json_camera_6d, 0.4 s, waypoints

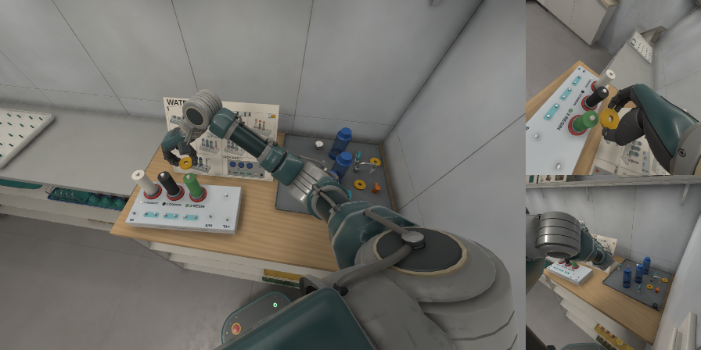R -242 -41 639, 1 56 83, -99 -10 8, 38, tips 15 18 124, 24 71 125, 6 72 126, -11 43 56, -22 42 51. Base. Head -27 56. Camera 724, 0 -56 -83
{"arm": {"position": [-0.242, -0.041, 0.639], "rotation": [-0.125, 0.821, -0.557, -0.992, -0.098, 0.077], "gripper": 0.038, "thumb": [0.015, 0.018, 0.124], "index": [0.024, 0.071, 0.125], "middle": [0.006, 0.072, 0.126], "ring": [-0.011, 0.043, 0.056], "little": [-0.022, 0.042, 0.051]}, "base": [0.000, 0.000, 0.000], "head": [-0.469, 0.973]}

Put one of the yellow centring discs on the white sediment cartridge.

{"arm": {"position": [-0.372, -0.032, 0.629], "rotation": [-0.079, 0.826, -0.558, -0.997, -0.063, 0.048], "gripper": 0.024, "thumb": [0.015, 0.029, 0.123], "index": [0.023, 0.066, 0.124], "middle": [0.006, 0.066, 0.124], "ring": [-0.010, 0.043, 0.056], "little": [-0.022, 0.042, 0.051]}, "base": [0.000, 0.000, 0.000], "head": [-0.468, 0.972]}
